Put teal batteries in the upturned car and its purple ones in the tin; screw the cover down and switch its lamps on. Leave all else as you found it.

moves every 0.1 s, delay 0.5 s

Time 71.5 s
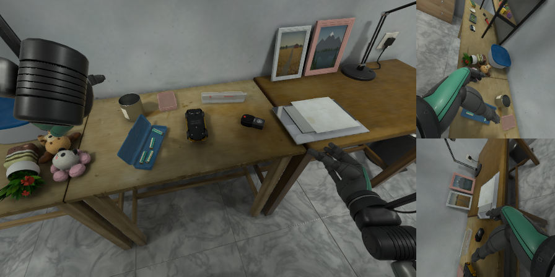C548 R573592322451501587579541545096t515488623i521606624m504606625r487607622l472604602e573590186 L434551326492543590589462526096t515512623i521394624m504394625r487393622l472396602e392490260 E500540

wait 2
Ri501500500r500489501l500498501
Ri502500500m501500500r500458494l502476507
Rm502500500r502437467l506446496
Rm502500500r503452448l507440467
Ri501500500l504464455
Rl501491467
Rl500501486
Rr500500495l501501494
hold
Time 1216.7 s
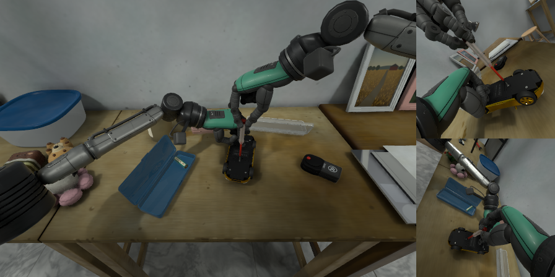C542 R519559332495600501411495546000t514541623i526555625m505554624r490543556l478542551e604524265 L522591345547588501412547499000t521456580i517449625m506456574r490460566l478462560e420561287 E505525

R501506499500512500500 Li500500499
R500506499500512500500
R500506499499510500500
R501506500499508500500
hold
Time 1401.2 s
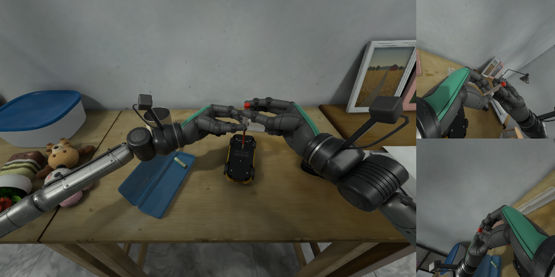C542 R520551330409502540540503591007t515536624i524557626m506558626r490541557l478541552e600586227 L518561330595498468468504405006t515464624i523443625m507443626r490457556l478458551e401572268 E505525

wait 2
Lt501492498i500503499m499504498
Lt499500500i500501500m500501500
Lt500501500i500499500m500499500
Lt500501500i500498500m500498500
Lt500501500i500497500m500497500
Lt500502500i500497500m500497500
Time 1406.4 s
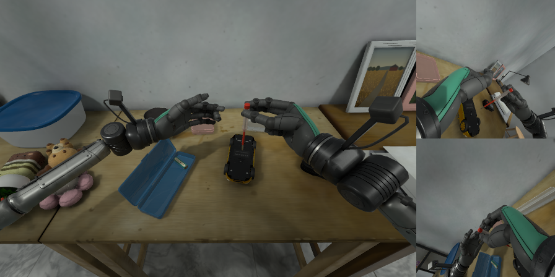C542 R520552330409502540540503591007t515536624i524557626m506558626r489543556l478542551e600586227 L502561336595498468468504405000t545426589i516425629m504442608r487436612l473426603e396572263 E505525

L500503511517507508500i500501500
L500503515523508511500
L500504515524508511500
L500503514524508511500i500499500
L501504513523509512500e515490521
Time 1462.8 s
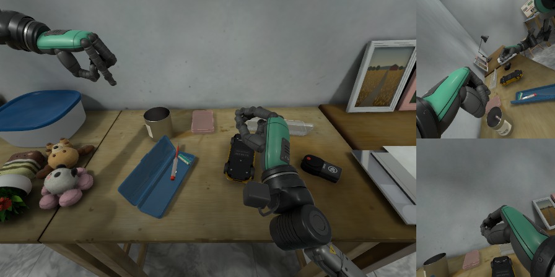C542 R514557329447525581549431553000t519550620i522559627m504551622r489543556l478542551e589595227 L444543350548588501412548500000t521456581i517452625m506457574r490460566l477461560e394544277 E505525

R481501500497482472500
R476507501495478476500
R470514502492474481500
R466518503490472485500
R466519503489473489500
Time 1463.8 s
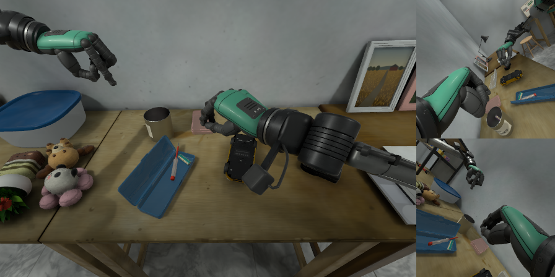C542 R497560329458577548443437553000t519550620i522559627m504551622r489543556l478542551e607553257 L444543350548588501412548500000t521456581i517452625m506457574r490460566l477461560e394544277 E505525

R492503498498494498500
hold
hold
hold
hold
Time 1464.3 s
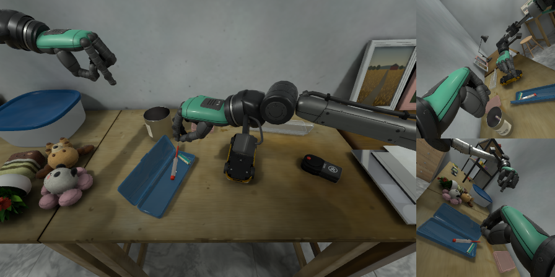C542 R483570330459590517416456533000t519550620i522559627m504551622r489543556l478542551e595541272 L444543350548588501412548500000t521456581i517452625m506457574r490460566l477461560e394544277 E505525

hold
R500499499
hold
R500499499
hold
hold
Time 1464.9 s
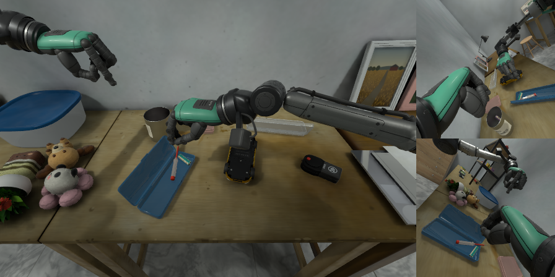C542 R481571329460591513414458529000t519550620i522559627m504551622r489543556l478542551e593542273 L444543350548588501412548500000t521456581i517452625m506457574r490460566l477461560e394544277 E505525

Rt500503498
Rt498496502i501497499m501503502r500498503l500500503
Rt497490503i501499499m501505502r500498506l500499504
Rt497486503i501503499m501511502l501498506
Rt498483503i501510500m501511501r500500502l501499503
Rt499481502i501515500m501515501r500500502l500500502
Rt499479501i500517500m500517501l500500502
Rt499479500i500513500m500518501r500500502
Rt500480499i500517499m500519500r500500502
Rt501485500i500517500m500519500r500500502
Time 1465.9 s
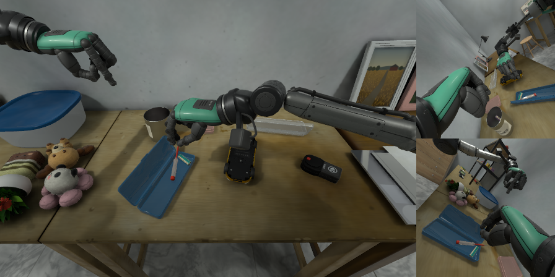C542 R481570329460591513414458529002t516541623i523559626m505557624r490541561l478540555e593542273 L444543350548588501412548500000t521456581i517452625m506457574r490460566l477461560e394544277 E505525

Rt501485501i500519500m500519500l501499501
Rt500484499i500513500m500516500r500500501
hold
R500500500t499501500i500497500m500497500
R497505500501497497500t500510500i500491500m500489499
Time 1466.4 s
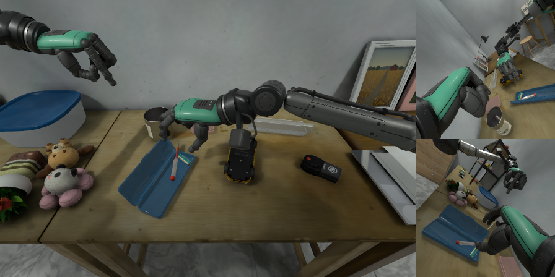C542 R481570329460591513414458529058t515510625i524583626m506584626r490541564l478540558e593542273 L444543350548588501412548500000t521456581i517452625m506457574r490460566l477461560e394544277 E505525

R494510501502493493500t500513500i500492499m500489499
R492512501502491490500t500510500i500494499m500489500
R492512501502491490500t500511500i500493499m500487500
R492512501503491490500t500513500i500489500m500488500
R493513501503491490500t500511500i500489500m500488500
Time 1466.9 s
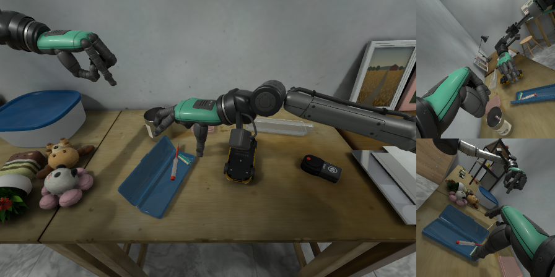C542 R481570329460591513414458529096t515491624i524601626m506604626r490540566l479539559e593542273 L444543350548588501412548500000t521456581i517452625m506457574r490460566l477461560e394544277 E505525

R493514502502491490500t500510500i500488500m500488500
R493515501501492491500t500509500i500488500m500488500
R494515500501495492500t500509500i500488500m500488500
R496514500501497494500t500509500i500494500m500495500
R497513499501499495500t500504500i500494500m500496500
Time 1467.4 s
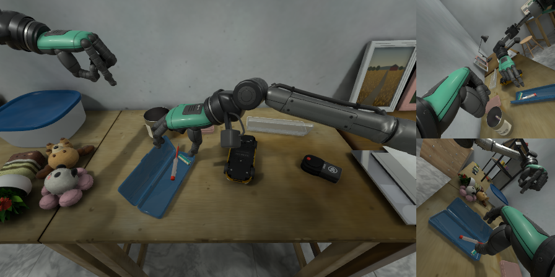C542 R478577330472595512406471515059t515511625i523586625m506583625r490540566l479539559e585542278 L444543350548588501412548500000t521456581i517452625m506457574r490460566l477461560e394544277 E505525

R497513499500500496500i500499500m500499500e493497503
R497513498500500496500t500504499i500496499m500496499
R498512499500500496500t500502500i500498500m500499500
R499508499t500503499i500498499m500499499
Rt499500500i501500500m500501500
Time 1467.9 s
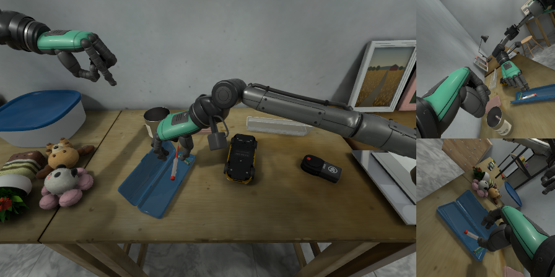C542 R475584330485598511401485504026t515526625i523568626m506566625r490540566l479539559e577542281 L444543350548588501412548500000t521456581i517452625m506457574r490460566l477461560e394544277 E505525

Ri500501500
Rt500499501m500501501
hold
hold
hold
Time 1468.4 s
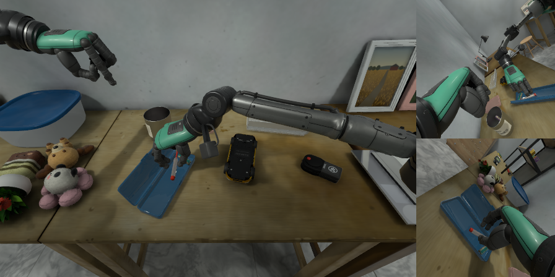C542 R474590329492599511400491503019t515530624i523564625m506563625r490540566l479539559e574541282 L444543350548588501412548500000t521456581i517452625m506457574r490460566l477461560e394544277 E505525

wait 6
R500502498t500503499
R499505497t500507498i500498500m500497499r500500499l500500499
R499507497t500502500i500499500m500497500r500500501l500500501
R500506497t500501500m500499500r500500501l501500500
R500506496t501505499i500498499m500498499r500500499l500500499
R500506496t500499500i500499500m501500500r501500500l501500500
Rm500500501l500500501
Ri500500501m500501501r500500501l500500501
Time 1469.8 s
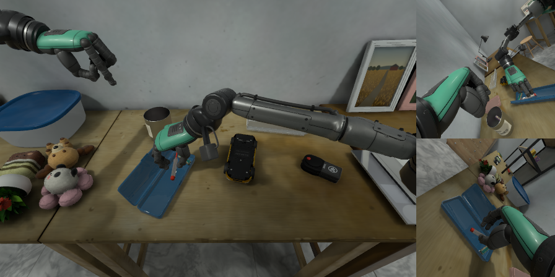C542 R474591329492599511400491503017t515532624i523564625m506564625r490540566l479539559e574542282 L444543350548588501412548500000t521456581i517452625m506457574r490460566l477461560e394544277 E505525

hold
hold
hold
R500502500
R500504500
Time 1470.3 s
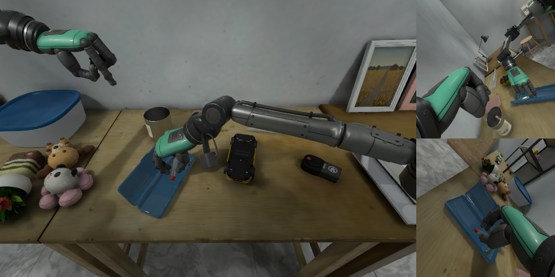C542 R474594328492599511400491503014t515534624i523562625m507562625r491540566l479539560e574543282 L444543350548588501412548500000t521456581i517452625m506457574r490460566l477461560e394544277 E505525

R499506500
R499505501
R499506501
R500505501
R500503500
hold
R500500499
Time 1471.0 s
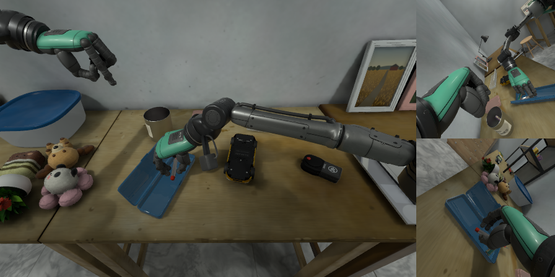C542 R474596328492599511400491503015t515532624i523562626m506562626r490540566l479539560e574544282 L444543350548588501412548500000t521456581i517452625m506457574r490460566l477461560e394544277 E505525

hold
hold
R500500500
R500501501
hold
R500502501
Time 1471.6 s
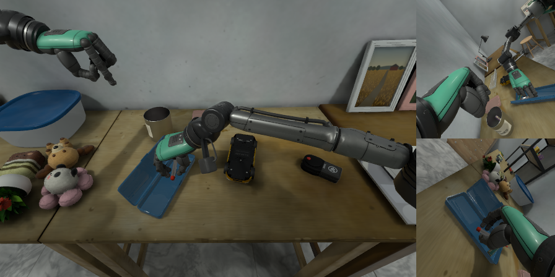C542 R473598328492599511400491503015t515532624i523562626m506562626r490540566l479539560e573545282 L444543350548588501412548500000t521456581i517452625m506457574r490460566l477461560e394544277 E505525

R500502501
R500499500
R500499499
hold
hold
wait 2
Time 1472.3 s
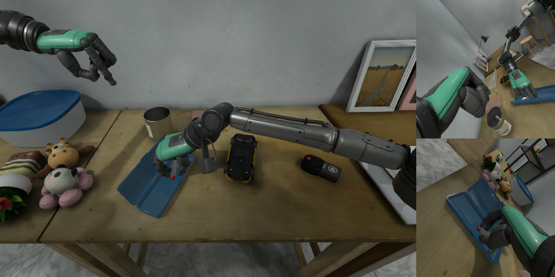C542 R473598329491599511400491503015t515532624i523562626m506562625r490540566l479539560e573545282 L444543350548588501412548500000t521456581i517452625m506457574r490460566l477461560e394544277 E505525

R500500500
R500501500
R500502500
R500502500500501500500
R500502500
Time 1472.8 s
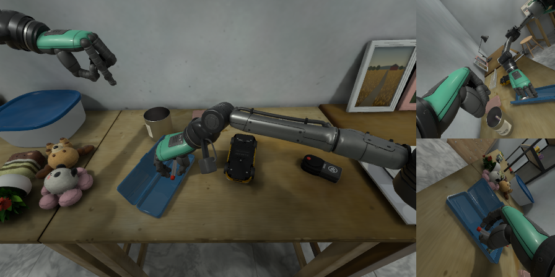C542 R473598328492599511400491503015t515532624i523562626m506562626r490540566l479539560e573545282 L444543350548588501412548500000t521456581i517452625m506457574r490460566l477461560e394544277 E505525

R500503500
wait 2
R500502500t500504500i500494500m500495500
R500501500
Rt500504500i500494500m500495500
Rt500501500i500498500m500499500
Rt501506498i499497498m500498498r500500499l500500499
Rt501509497i499495498m500496498r500500497l501500497
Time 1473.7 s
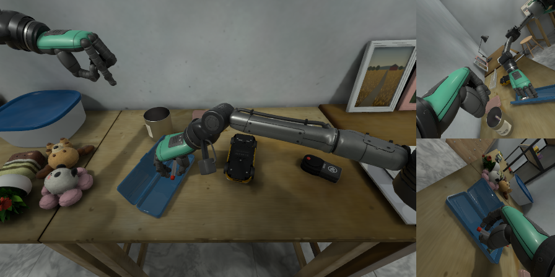C542 R473598328491599512401491504015t515532624i523562626m506561625r490540566l479539560e573546282 L444543350548588501412548500000t521456581i517452625m506457574r490460566l477461560e394544277 E505525

hold
Rr500500497l501500497
Ri499495498r500500497l501500497
Rm499496498r500500497
Rr500500497l500500498
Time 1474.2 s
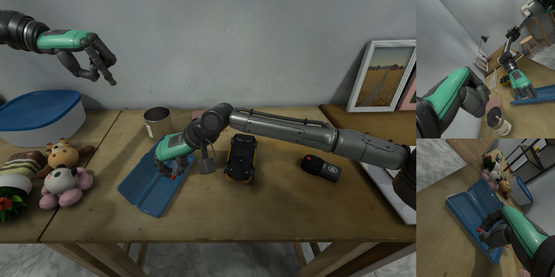C542 R473598328492599511400491504008t515534624i524557626m507558625r490540566l479539559e573545282 L444543350548588501412548500000t521456581i517452625m506457574r490460566l477461560e394544277 E505525

hold
Rr500501497l500500498
hold
hold
R501497500r499501499l500501499
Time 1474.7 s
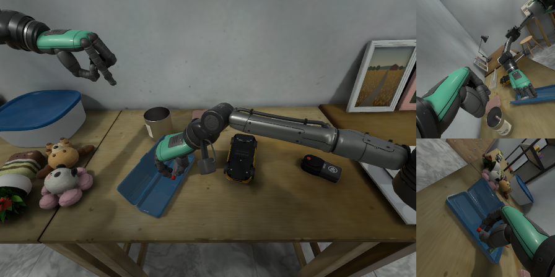C542 R473598328492599511400491504007t515535624i524557625m506557625r490540561l480539555e573545282 L444543350548588501412548500000t521456581i517452625m506457574r490460566l477461560e394544277 E505525

R501495500
R501492500
R501491499t501509498r500501499l500501499
R503488499
R505485499
R506482498
R505483498
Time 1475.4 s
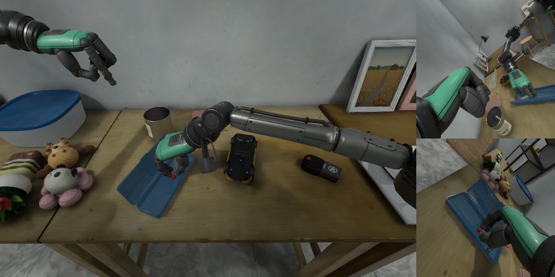C542 R473597328492599511400491504008t515535624i524557625m506557625r490541557l479540552e573545282 L444543350548588501412548500000t521456581i517452625m506457574r490460566l477461560e394544277 E505525

R504488499
hold
hold
hold
R504487499
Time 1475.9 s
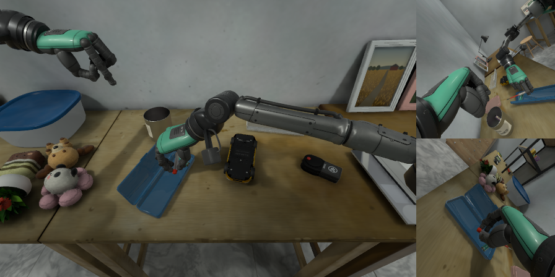C542 R475591328492599511400491504008t515535624i524557625m506557625r490542556l478541551e576543282 L444543350548588501412548500000t521456581i517452625m506457574r490460566l477461560e394544277 E505525

R508474499e507486499
R512465500e510482498
R513466500500501500500e510483497
R517468504500505501500
R522472509500511502500
R527480513499517503500
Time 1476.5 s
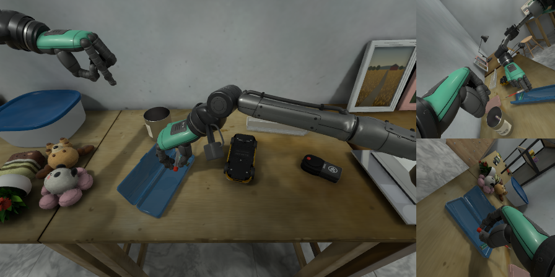C542 R477587327492599511400491504008t515535624i524557625m506557625r490542556l478541551e577541281 L444543350548588501412548500000t521456581i517452625m506457574r490460566l477461560e394544277 E505525

R529487516500521504500
R530492518500523505500
R530493519500524505500e523492486
R529493519500524505500e520491487
R529493519500524505500e518492487
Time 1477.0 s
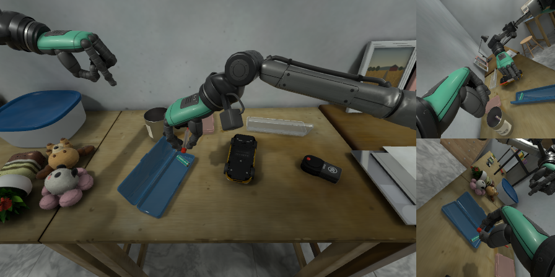C542 R485572329491599512401490511008t515535625i524557625m506557625r490542556l478541551e584533279 L444543350548588501412548500000t521456581i517452625m506457574r490460566l477461560e394544277 E505525

R529493518500524505500
R530493518500524504500
R529494518500524504500
R529494519500524504500
R528497519500524504500
